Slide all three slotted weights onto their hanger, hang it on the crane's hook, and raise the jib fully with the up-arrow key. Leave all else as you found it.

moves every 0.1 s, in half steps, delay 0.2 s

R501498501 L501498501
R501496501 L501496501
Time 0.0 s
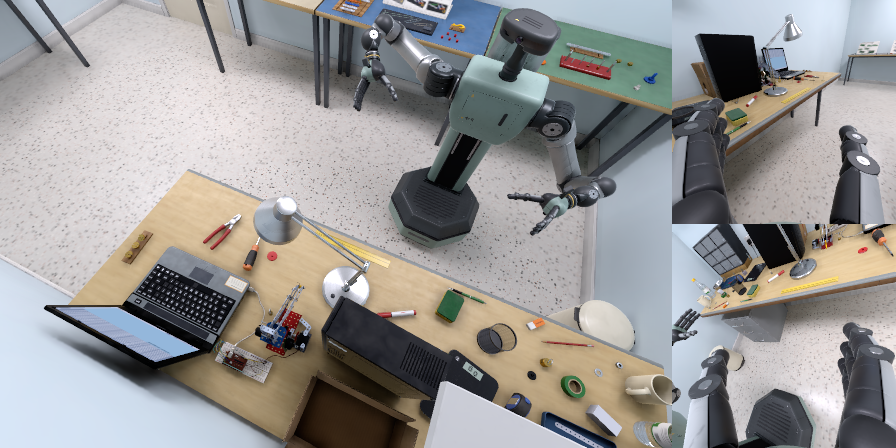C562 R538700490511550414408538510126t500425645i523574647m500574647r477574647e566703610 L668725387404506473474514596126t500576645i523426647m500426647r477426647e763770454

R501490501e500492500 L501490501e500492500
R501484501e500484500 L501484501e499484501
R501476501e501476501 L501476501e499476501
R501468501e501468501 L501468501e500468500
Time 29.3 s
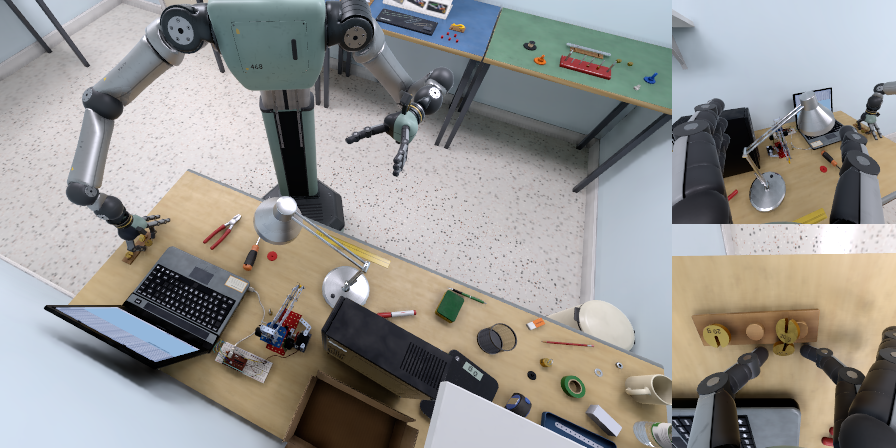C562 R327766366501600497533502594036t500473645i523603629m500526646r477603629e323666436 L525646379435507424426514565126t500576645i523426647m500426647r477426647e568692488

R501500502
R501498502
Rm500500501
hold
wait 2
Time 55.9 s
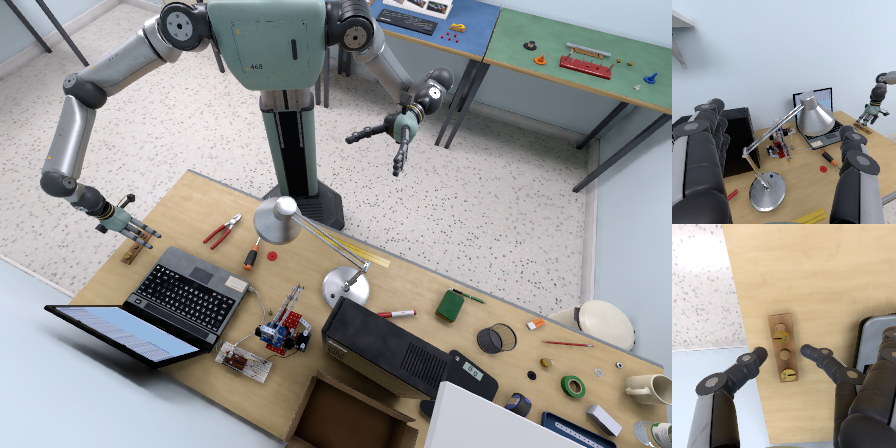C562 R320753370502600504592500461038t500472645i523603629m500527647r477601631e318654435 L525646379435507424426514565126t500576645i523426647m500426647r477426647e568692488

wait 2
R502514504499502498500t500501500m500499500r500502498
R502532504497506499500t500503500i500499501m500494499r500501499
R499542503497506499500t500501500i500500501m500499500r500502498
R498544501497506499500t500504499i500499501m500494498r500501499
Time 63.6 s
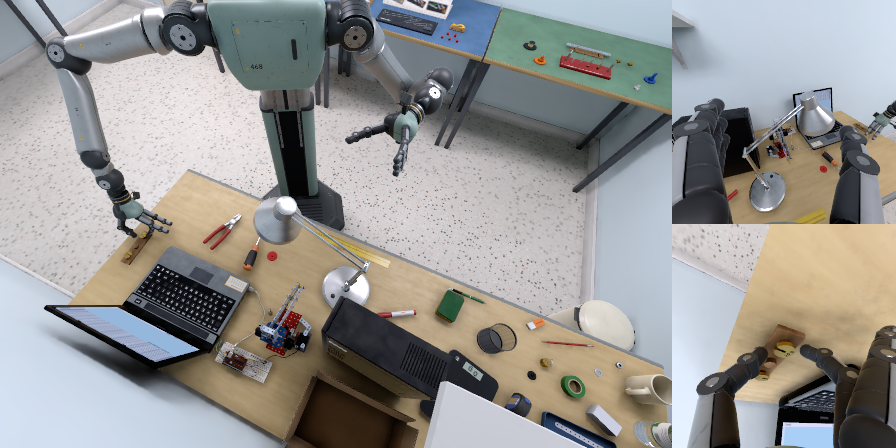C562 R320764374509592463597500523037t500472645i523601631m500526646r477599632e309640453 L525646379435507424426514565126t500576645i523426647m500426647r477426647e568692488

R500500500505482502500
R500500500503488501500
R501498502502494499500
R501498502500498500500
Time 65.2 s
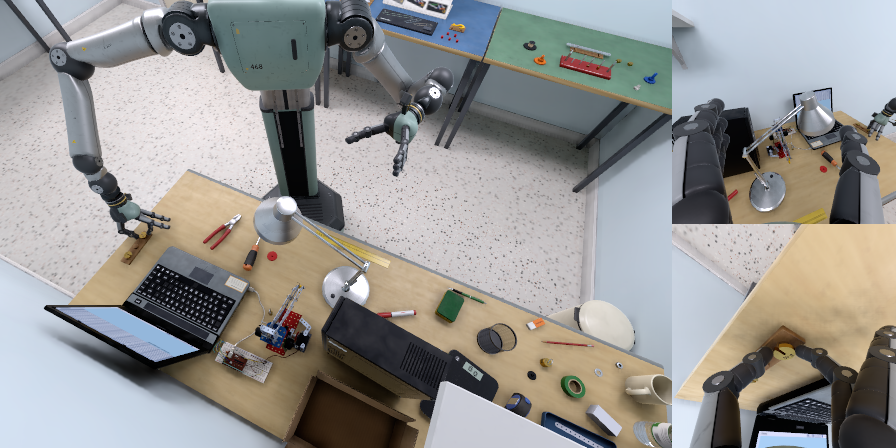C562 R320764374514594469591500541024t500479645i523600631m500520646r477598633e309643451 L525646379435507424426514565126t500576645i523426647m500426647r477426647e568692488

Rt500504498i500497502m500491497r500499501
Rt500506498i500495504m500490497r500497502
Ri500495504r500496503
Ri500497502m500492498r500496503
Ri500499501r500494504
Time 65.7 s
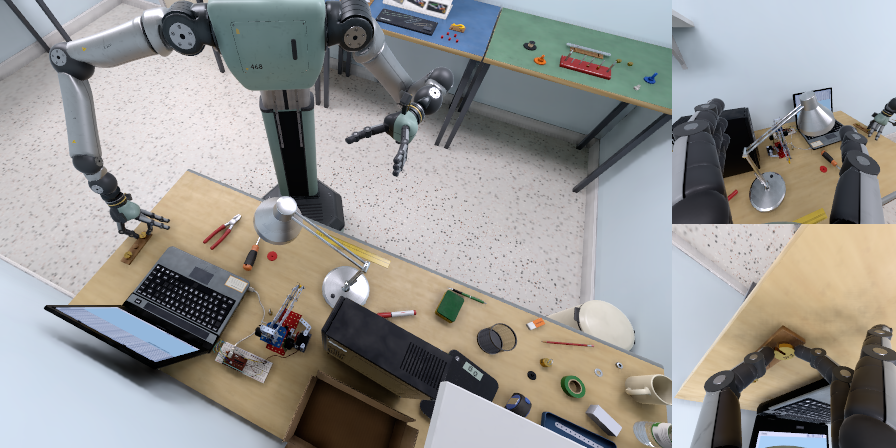C562 R320764374514594469591500541022t500480645i523594636m500519646r477596635e309643451 L525646379435507424426514565126t500576645i523426647m500426647r477426647e568692488

hold
hold
Ri500501499r500496502e500496491
hold
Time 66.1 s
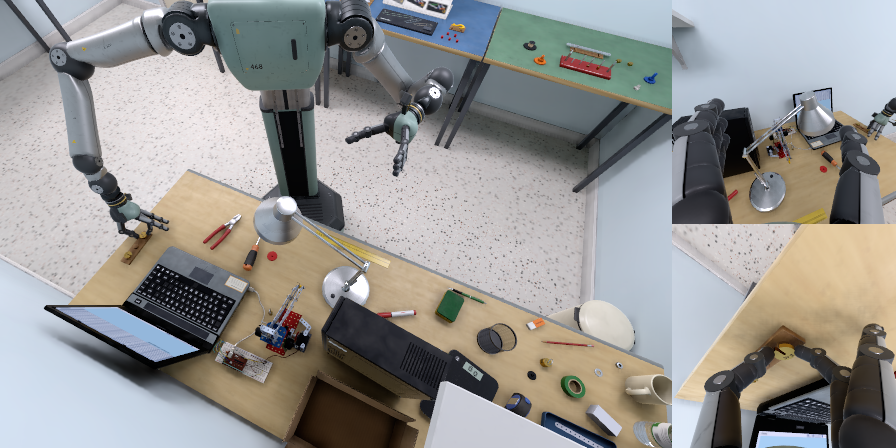C562 R320764374514594469591500541022t500480645i523591639m500519646r477590639e309643451 L525646379435507424426514565126t500576645i523426647m500426647r477426647e568692488

Rr500496502
Rr500496502e500494491
R500498504
hold
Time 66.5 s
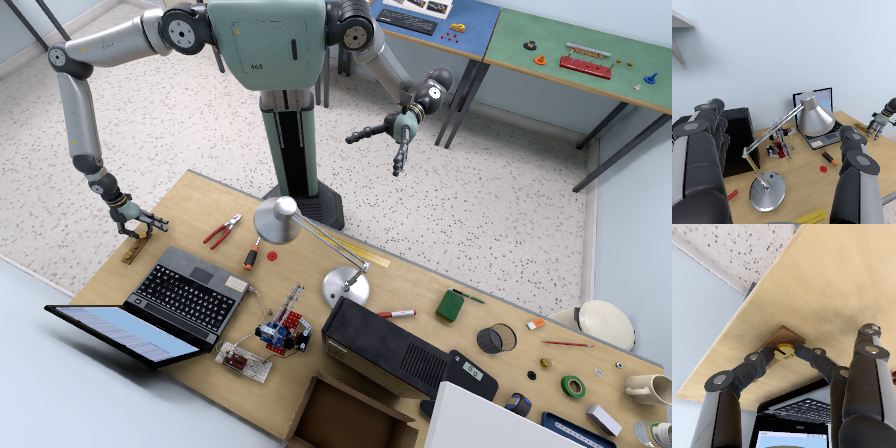C562 R320764374514594469591500541022t500480645i523588640m500519646r477586641e309642451 L525646379435507424426514565126t500576645i523426647m500426647r477426647e568692488

hold
hold
R501482502
R505466502
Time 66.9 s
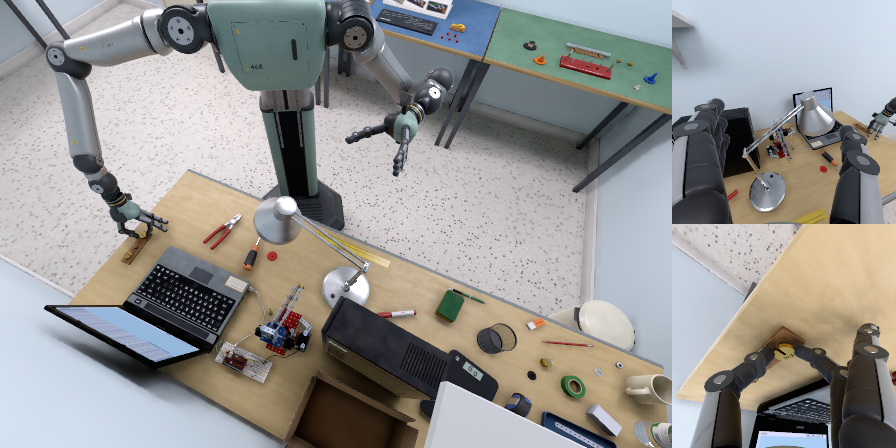C562 R320764374514594469591500541022t500480645i523588641m500519646r477583642e309641450 L525646379435507424426514565126t500576645i523426647m500426647r477426647e568692488

R521456503
R545452508500498500500
R569458512500496500500
R589470517500494500500
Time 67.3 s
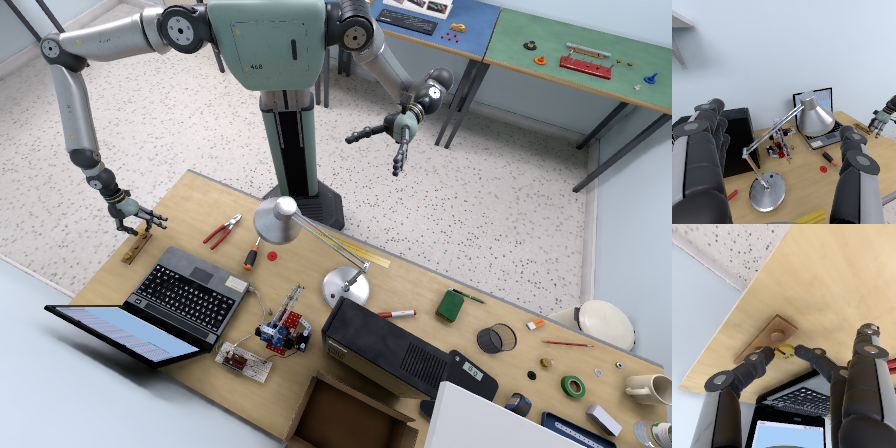C562 R323758375514594469591500541022t500480645i523588641m500519646r477583642e308637451 L525646379435507424426514565126t500576645i523426647m500426647r477426647e568692488

R599476519500494500500
R597478520500494500500
R598480521502494499500
R597482524502494499500
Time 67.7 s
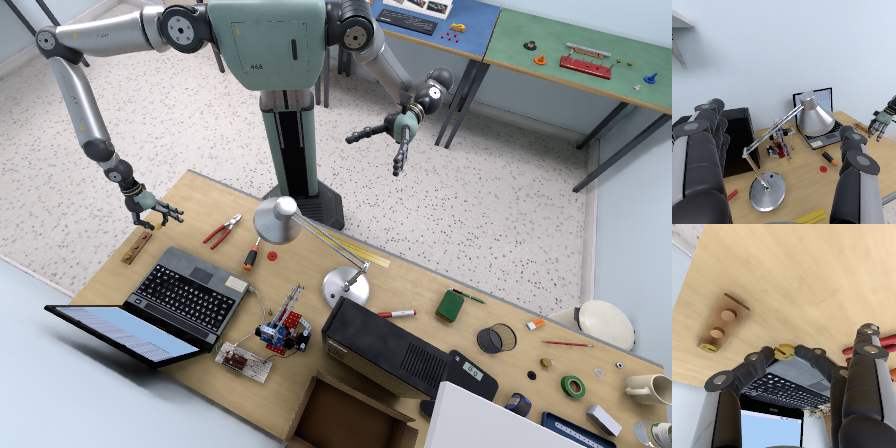C562 R342751378515594469589500545022t500480645i523588641m500519646r477583642e308633453 L525646379435507424426514565126t500576645i523426647m500426647r477426647e568692488

R599482523
R599484523499496498500
R598486526500494500500e511530475
R596490527
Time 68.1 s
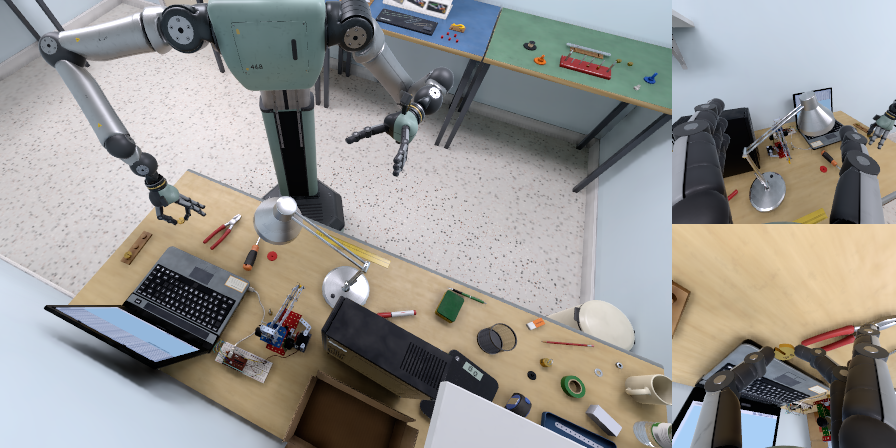C562 R364747383517594470588500548022t500480645i523588641m500519647r477583642e308636451 L525646379435507424426514565126t500576645i523426647m500426647r477426647e568692488

R598490526500496500500
R597494528
R597496528500496500500
R597498530500496500500
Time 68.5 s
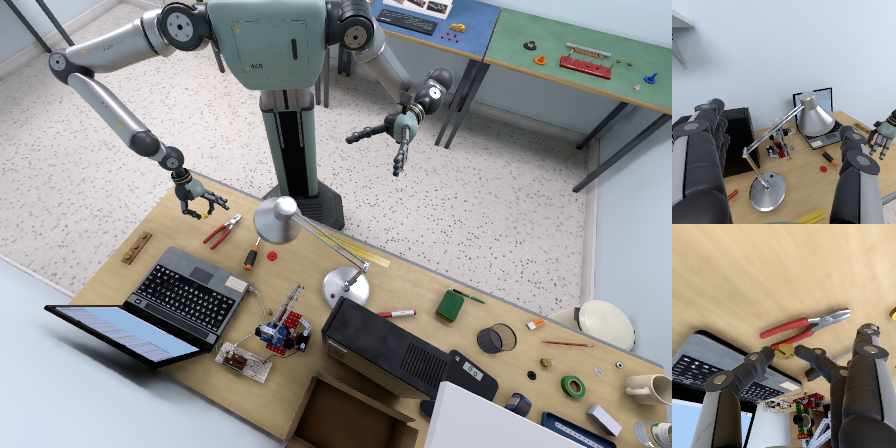C562 R385745388518594471586500551022t500480645i523588641m500519647r477583642e311644445 L525646379435507424426514565126t500576645i523426647m500426647r477426647e567692488

R597502530500496500500
R596504531e554570445
R595508534500498500500e564570442
R595510534500498500500e574570446
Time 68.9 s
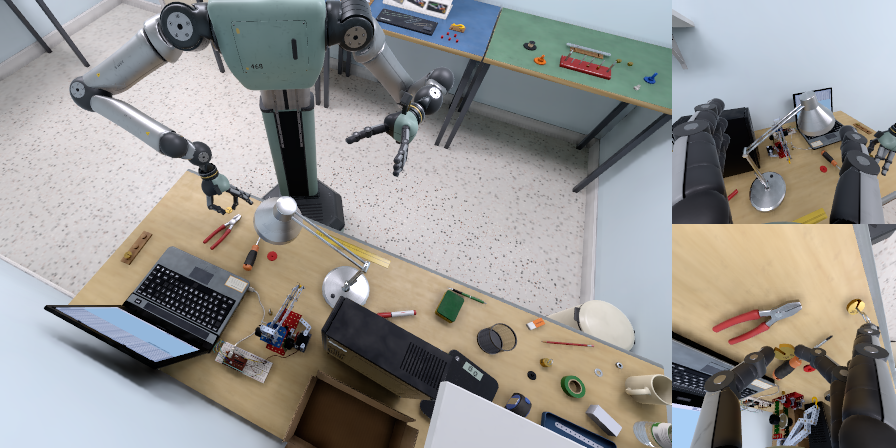C562 R403745394518594471585500553022t500480645i523588641m500519647r477583642e319658436 L525646379435507424426514565126t500576645i523426647m500426647r477426647e568692488

R594514536500498500500e585572450
R591518535e592568456
R583528532500498500500
R571536529
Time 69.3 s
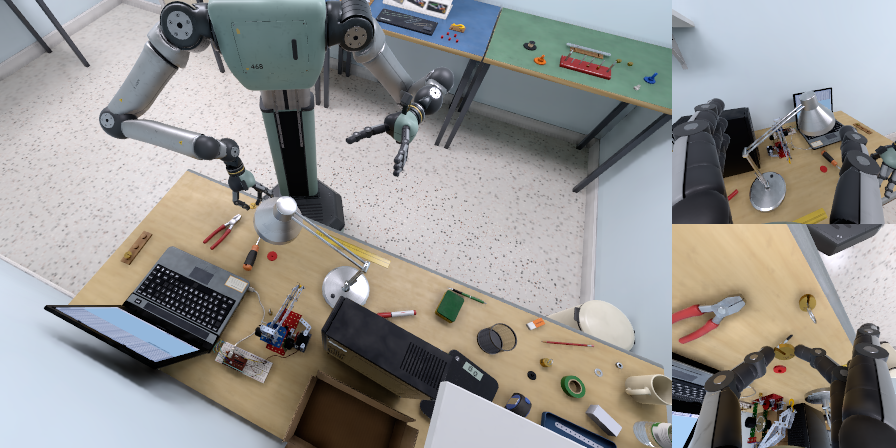C562 R426748402519594471584499554022t500480645i523588641m500519647r477583642e334673425 L525647379435507424426514565126t500576645i523426647m500426647r477426647e568692488

R542550520
R515556509
R499544503
R496526500
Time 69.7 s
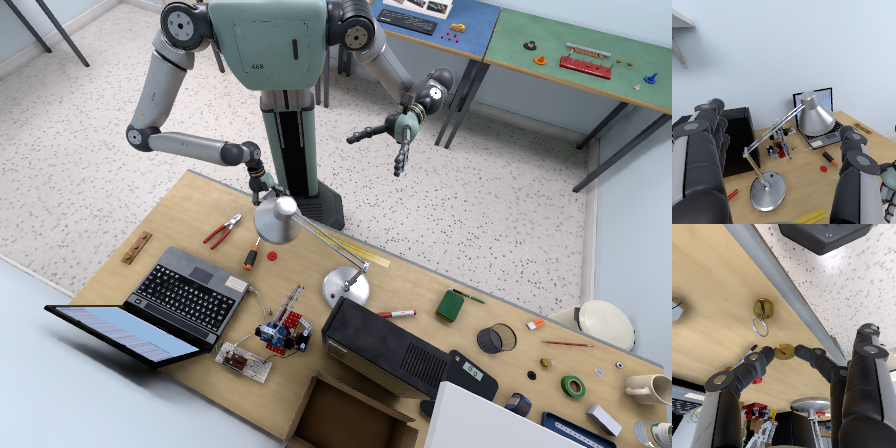C562 R439757406519594472584500555022t500480645i523588641m500519647r477583642e348685422 L525647379435506424426514565126t500576645i523426647m500426647r477426647e568692488

R496514502
hold
R498498501
hold
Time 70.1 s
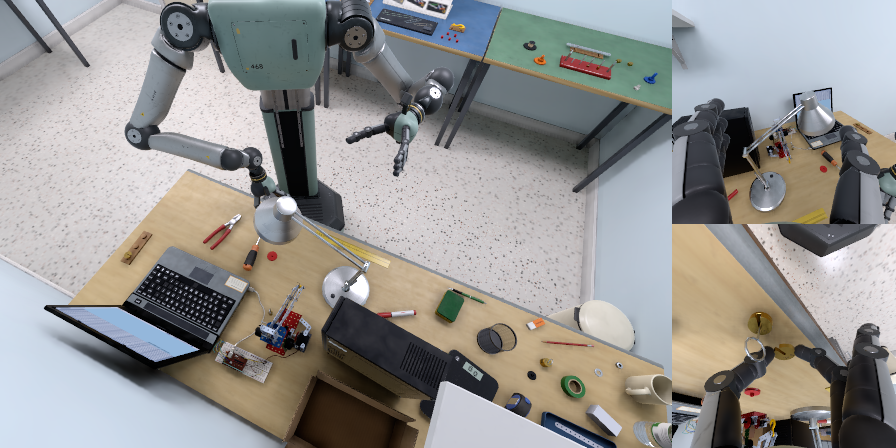C562 R439763406519594472584500555022t500480645i523588641m500519647r477583642e346685424 L525646379435507424426514565126t500576645i523426647m500426647r477426647e568692488

R496498500
R488502499
R479504498
R478502501
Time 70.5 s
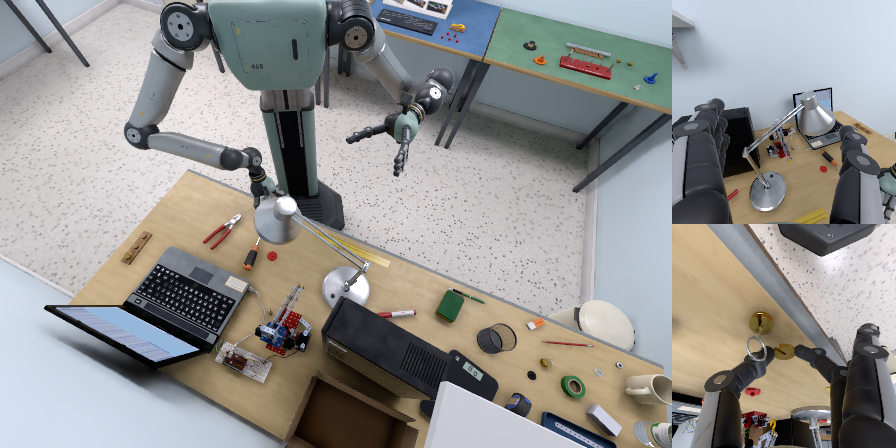C562 R439763406519594472584499555022t500480645i523588641m500519647r477583642e346685425 L525646379435506424426514565126t500576645i523426647m500426647r477426647e568692488

R482500508
R483500512
R486500513
R488500512
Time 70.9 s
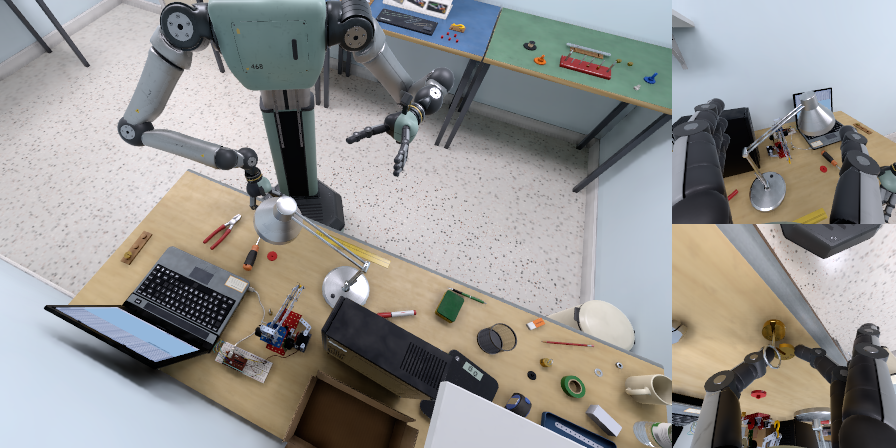C562 R435763406519594472584499555022t500480645i523588641m500519647r477583642e342682426 L525646379435507424426514565126t500576645i523426647m500426647r477426647e568692488

R488498512
R487498510
R484500507
R483502506e487486500
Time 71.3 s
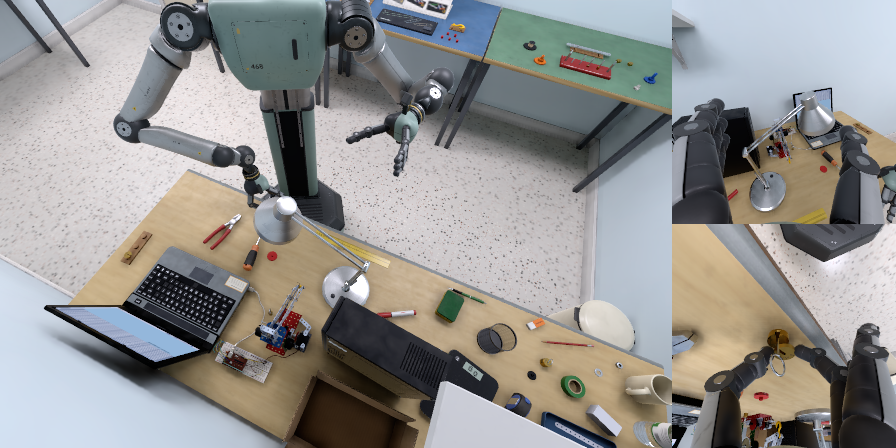C562 R432763409519594472584499555022t500480645i523588641m500519647r477583642e339681428 L525646379435507424426514565126t500576645i523426647m500426647r477426647e568692488

R486502504
R494506501
R497508503
R499506503
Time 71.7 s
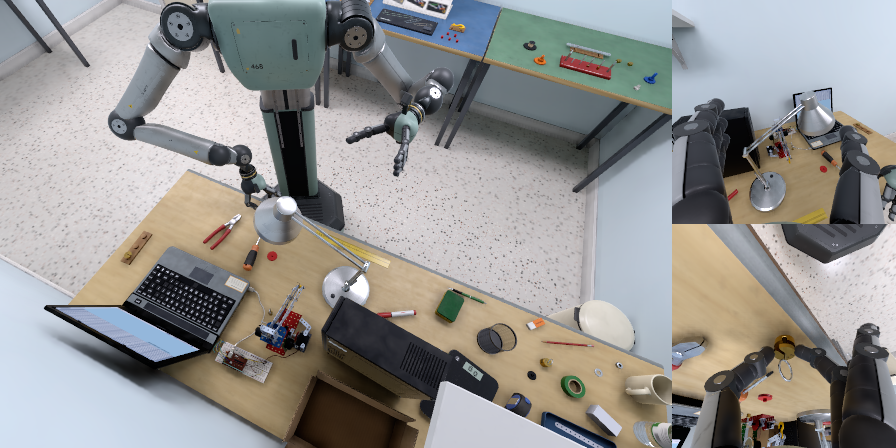C562 R429764410519594472584499555022t500480645i523588641m500519647r477583642e336678428 L525646379435507424426514565126t500576645i523426647m500426647r477426647e568692488

hold
hold
hold
Rt500502499i500502499m500495498
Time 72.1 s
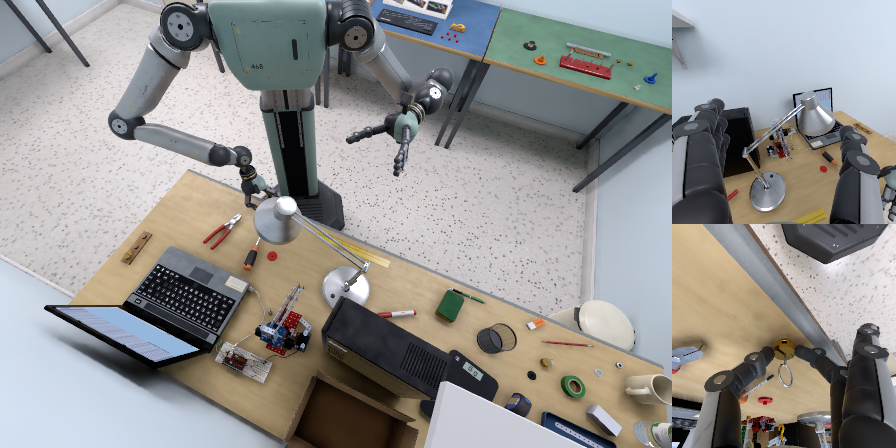C562 R429765410519594472584499555022t500480645i523588641m500519647r477583642e336678428 L525646379435507424426514565126t500576645i523426647m500426647r477426647e568692488

Rt500501500i500501500m500499500
Rt500499500m500501500
Rt500499500m500501500
Rt500499500m500501500
Rt500498500m500501500
Rt500494500i500502499m500505500r500501499
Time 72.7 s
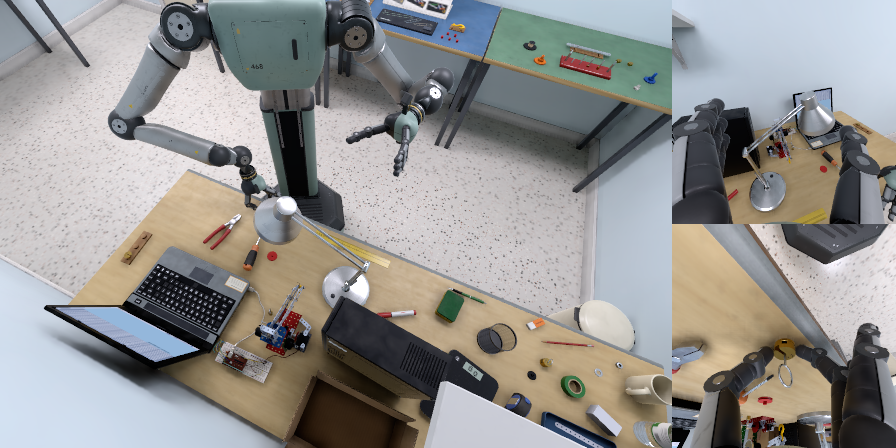C562 R429765410519594472584499555024t500479645i523587641m500521647r477583642e336678428 L525646379435507424426514565126t500576645i523426647m500426647r477426647e568692488

Rt500493500i500507495m500506500r500510494
Ri500508494r500513492
Ri500512491r500512492
Ri500510492r500510492
Ri500508493r500508494
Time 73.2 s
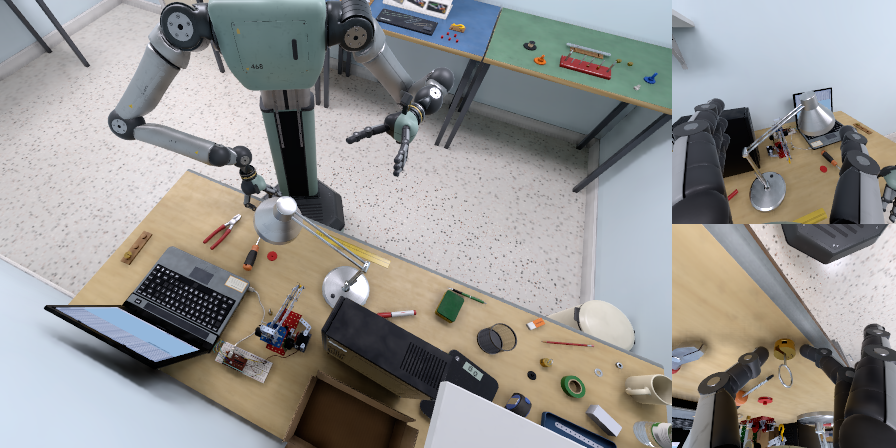C562 R429765410519594472584499555035t500473645i523591638m500526647r477590638e336678428 L525646379435507424426514565126t500576645i523426647m500426647r477426647e568692488

hold
Ri500504497
R499490503i500502498r500501499
R499474503i500504496
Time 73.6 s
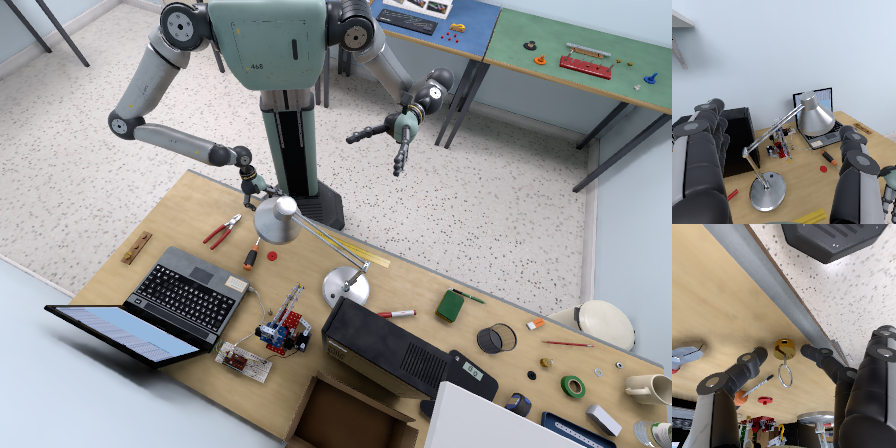C562 R429765410519594472584499555038t500471645i523599632m500527647r477602630e336678428 L525646379435507424426514565126t500576645i523426647m500426647r477426647e568692488

R498454501i500502498
R497438499r500502498
R477440488503508501500
R445452472504520500500
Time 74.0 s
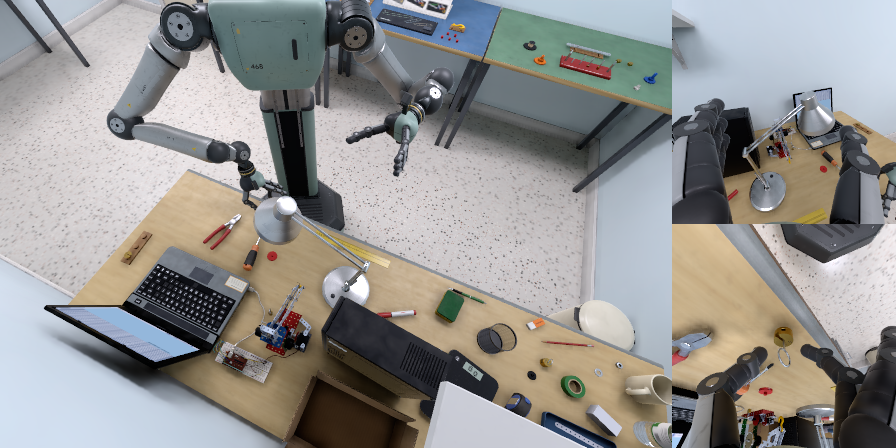C562 R429758410520594472584499555038t500471645i523602629m500527647r477601631e336678428 L525646379435507424426514565126t500576645i523426647m500426647r477426647e568692488

R422464459506528499500
R410472453509532500500
R408476452509534500500
R410480453507536501500
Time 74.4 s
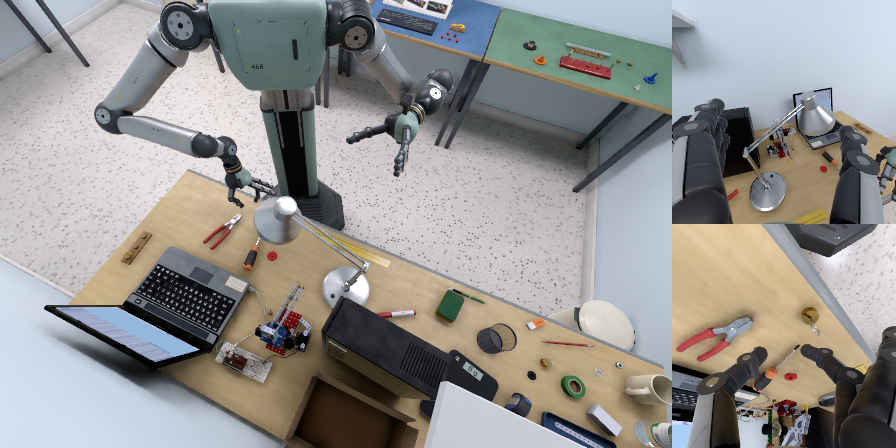C562 R417748403516595472591497542038t500471645i523603629m500527647r477601631e331671427 L525646379435506424426514565126t500576645i523426647m500426647r477426647e568692488

R410484453505536502500
R413488454505536502500
R414490456503536503500
R414490456502536504500
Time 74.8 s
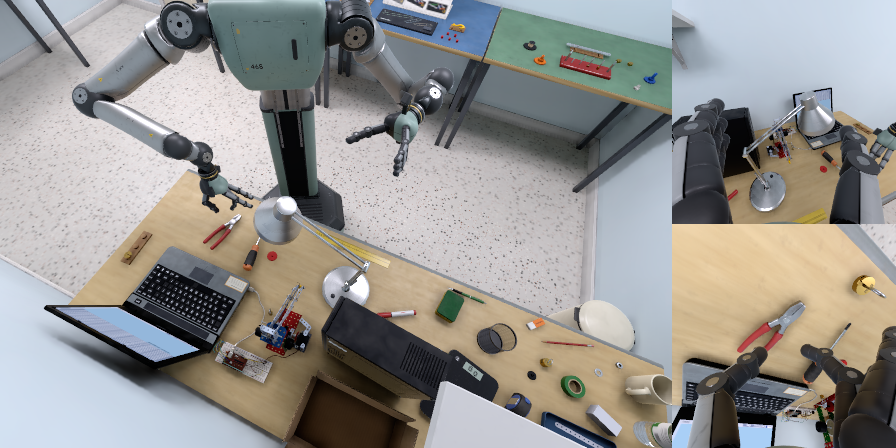C562 R397745393508596475599496516038t500471645i523603629m500527647r477601631e322659431 L525646379435506424426514565126t500576645i523426647m500426647r477426647e568692488

R415494458501536506500
R417496459501536506500
R421498461498534505500e491476504
R421500461496536506500
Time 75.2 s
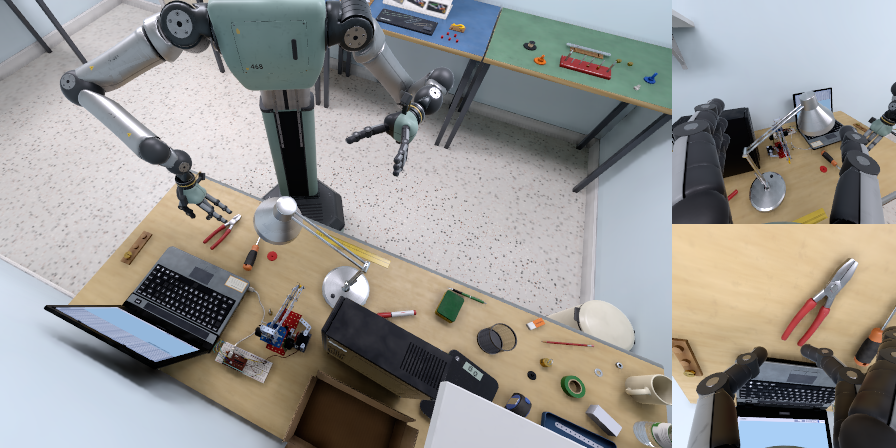C562 R378744383498597475599499489038t500471645i523603629m500527647r477601631e317652435 L525646379435507424426514565126t500576645i523426647m500426647r477426647e568692488

R422502463496536506500
R422504465497534508500
R423506467495534509500
R425508466493534508500
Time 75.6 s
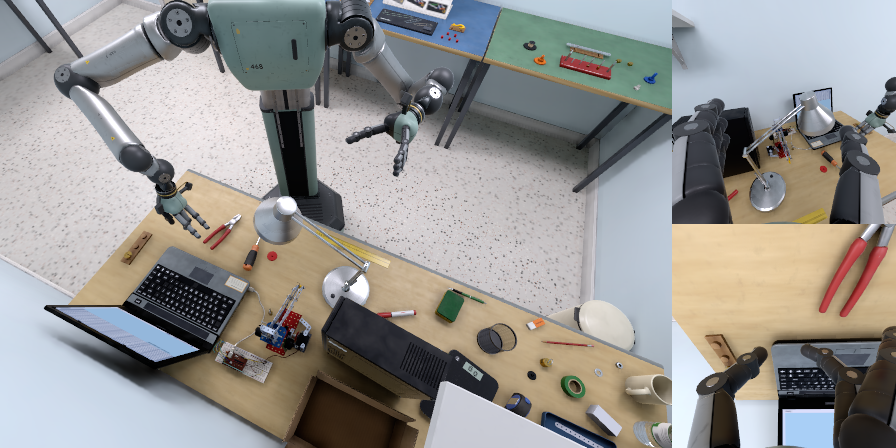C562 R361744374488596476593502463038t500471645i523603629m500527647r477601631e316648436 L525646379435507424426514565126t500576645i523426647m500426647r477426647e568692488

R425508466491534509500
R426510468490534511500
R429512469490534511500
R429512469487532510500
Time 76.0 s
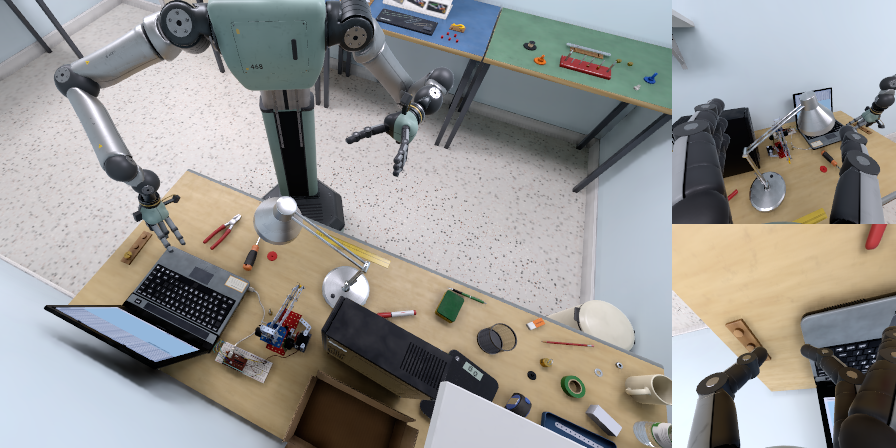C562 R346746367477594476582505443038t500471645i523603629m500527647r477601631e316649436 L525646379435507424426514565126t500576645i523426647m500426647r477426647e568692488

R427512470485532511500
R428514472485532511500
R435514473487528510500
R443514476486524508500
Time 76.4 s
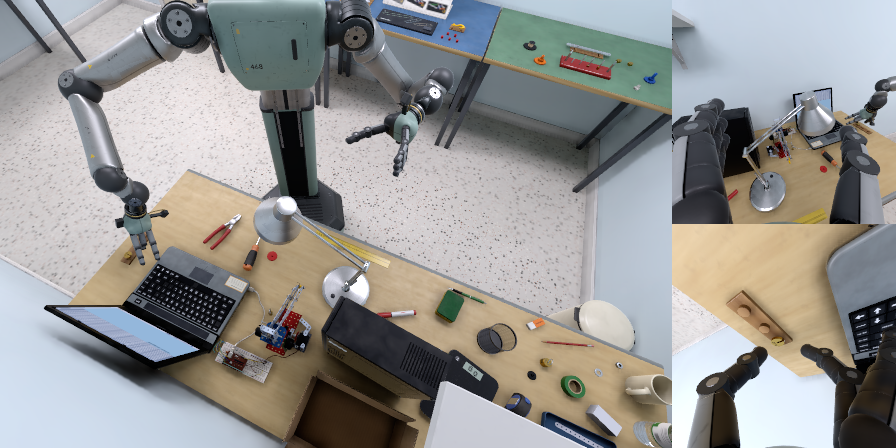C562 R328749359462589475562504421038t500471645i523603629m500527647r477601631e317651434 L525646379435507424426514565126t500576645i523426647m500426647r477426647e568692488

R454510481488520508500
R471506489492514506500
R485500496
R494498501498502501500
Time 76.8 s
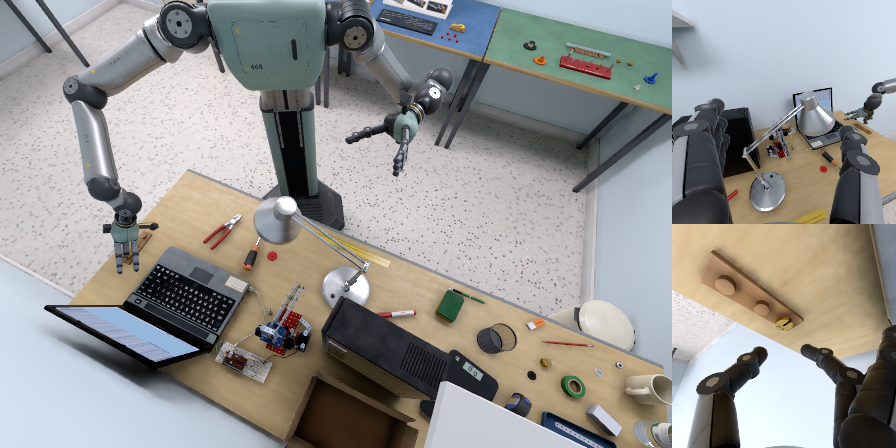C562 R316753354453585476547500412038t500471645i523603629m500527647r477601631e319654432 L525646379435507424426514565126t500576645i523426647m500426647r477426647e568692488

R499498503498500501500
hold
hold
R501508502
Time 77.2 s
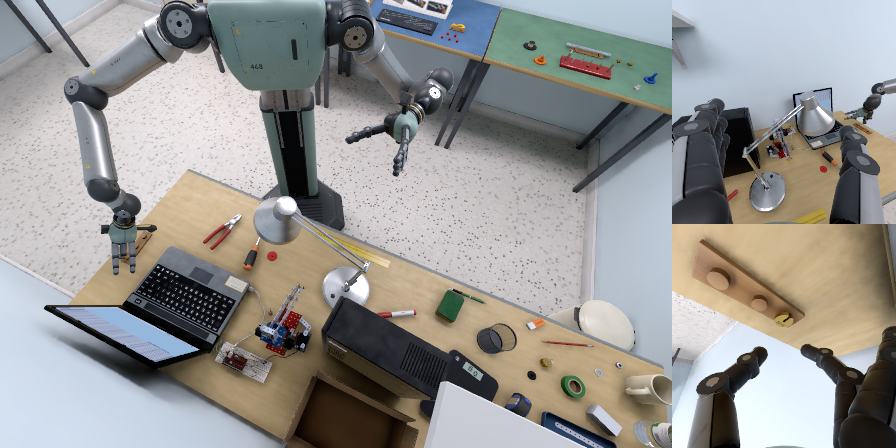C562 R314753354452584475545500411038t500471645i523603629m500527647r477601631e319655432 L525646379435507424426514565126t500576645i523426647m500426647r477426647e568692488

R501520502
R503530501500498500500
R504534500
R504532500
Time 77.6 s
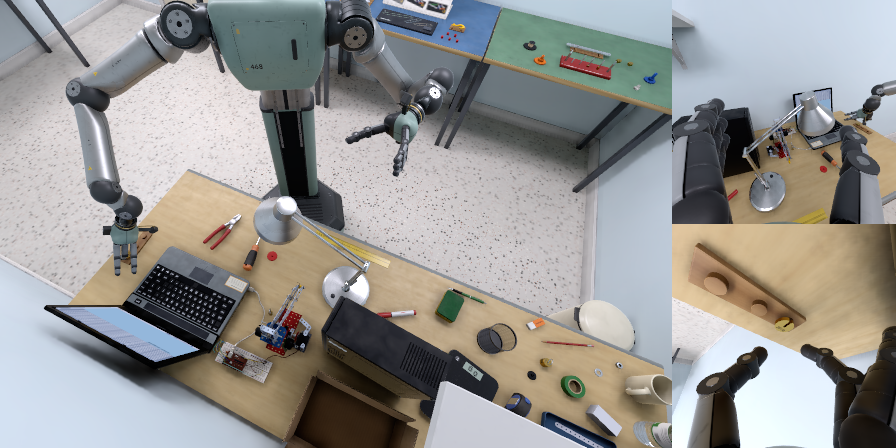C562 R314756354452584475545500411038t500471645i523603629m500527647r477601631e320656432 L525646379435507424426514565126t500576645i523426647m500426647r477426647e568692488

R502528499e510510489
R503522501
R503514501
hold
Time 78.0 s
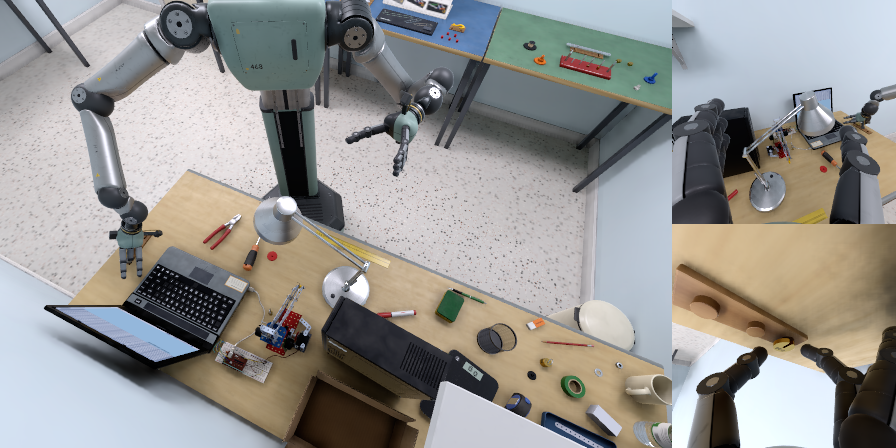C562 R315763353452584475546500411038t500471645i523603629m500527647r477601631e322659430 L525646379435507424426514565126t500576645i523426647m500426647r477426647e568692488

R499500503
hold
hold
Rt500502500m500498500r500502498
Rt500505500m500495500
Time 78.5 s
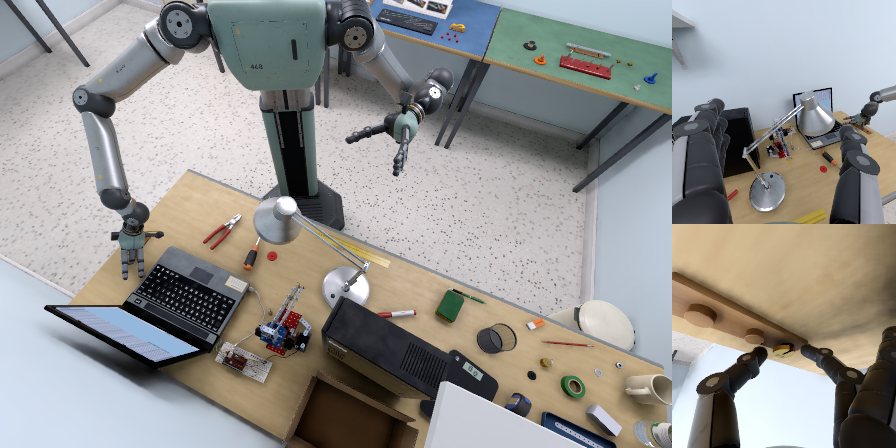C562 R315765353452584475546500411038t500471645i523603629m500527647r477601631e323660430 L525646379435507424426514565126t500576645i523426647m500426647r477426647e568692488

hold
Rt500505500m500495500r500502498
Rt500505500m500495500
Rt500505500m500495500
Rt500506500m500495500
Rt500503500m500498500
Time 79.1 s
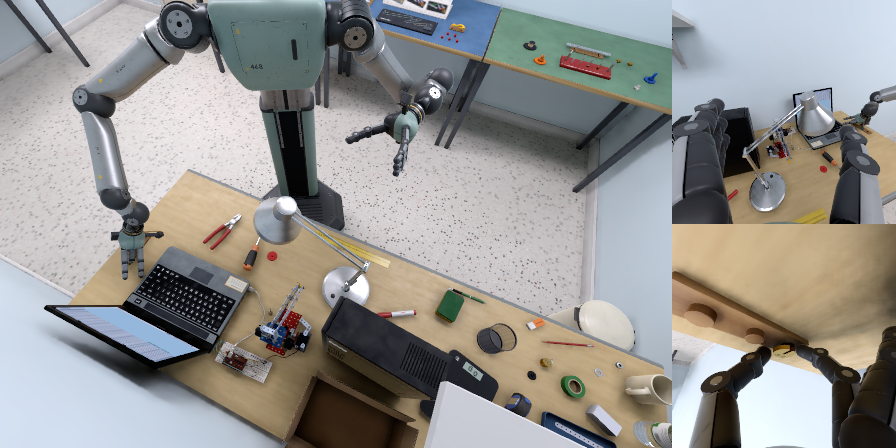C562 R315765353452584475546500411027t500476645i523603629m500521647r477600631e323660430 L525646379435507424426514565126t500576645i523426647m500426647r477426647e568692488

Rt500503499i500499501m500494498r500502498
Rt500505498i500494505m500490496r500498501
Rr500496504
Rt500507498i500494505m500490497r500495504
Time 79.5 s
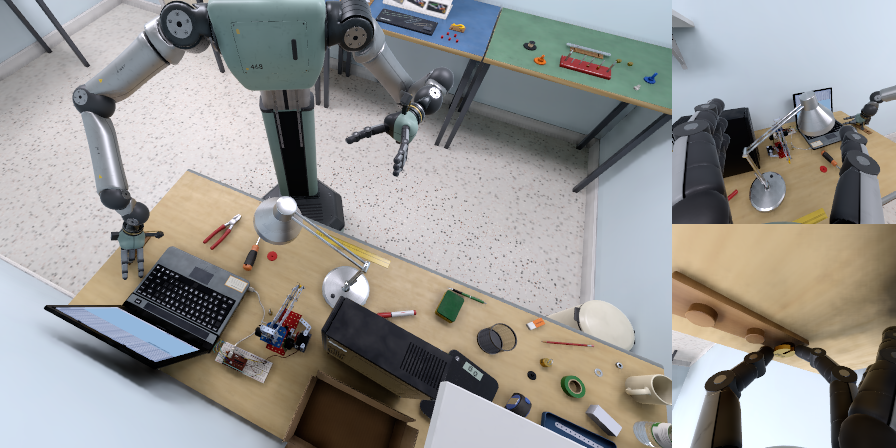C562 R315764353452584475546500411023t500479646i523603629m500520647r477600632e323660430 L525646379435507424426514565126t500576645i523426647m500426647r477426647e568692488

Ri500494505r500496503
Rt500505498i500494505m500493498
Rt500504499i500494504m500494499
R501496502i500498501
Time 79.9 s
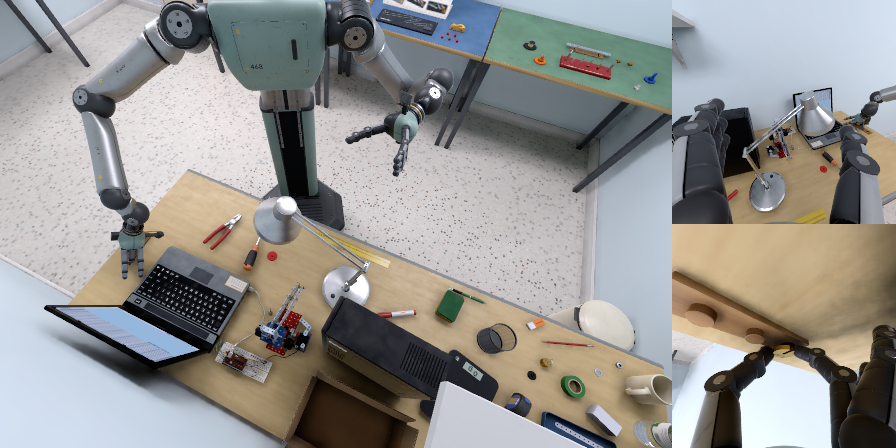C562 R315765353452584475546500411022t500479645i523596634m500519647r477594636e323660430 L525646379435507424426514565126t500576645i523426647m500426647r477426647e568692488

R501482502i500501499r500501499
R503468501500498500500i500499500m500493498
R511456504500492500500
R523454512500484500500i500498501r500499500
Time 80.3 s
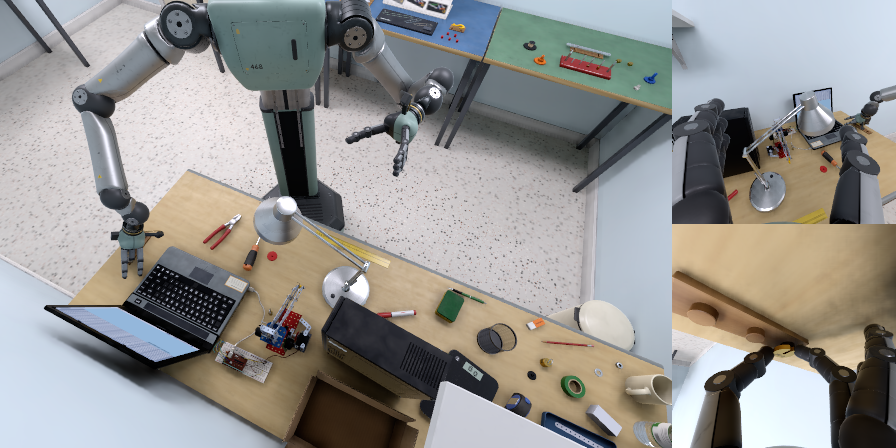C562 R315763353452584475546500411022t500479645i523592638m500519647r477593637e322659430 L525646379435507424426514565126t500576645i523426647m500426647r477426647e568692488

R534462517500476500500
R545472521500468500500r500497502
R551478521500466500500
R554478522500464500500
